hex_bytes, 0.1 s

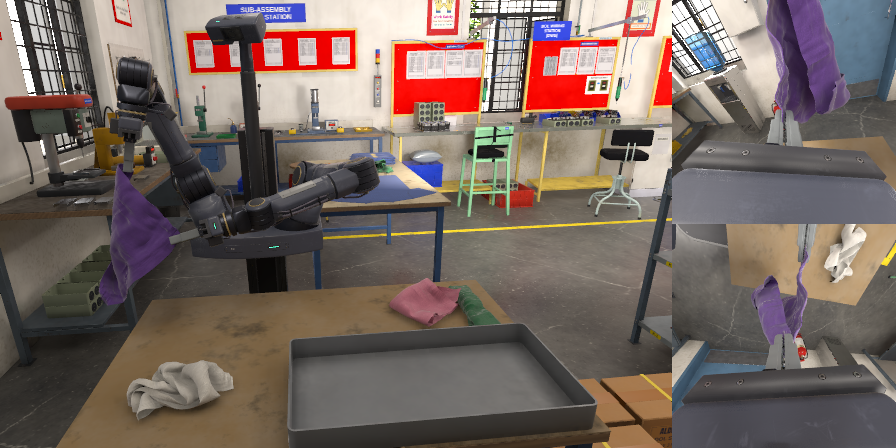R -521 194 1066, -19 97 -14, 36 -6 -93, 2. L -419 377 1034, -94 19 -28, -20 37 91, 2. Base. Camera 665, -1 32 95, 100 3 0

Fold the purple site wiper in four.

7DD7EF80780B7F5709FFF80F8027D77E77E07D5FFF800800800
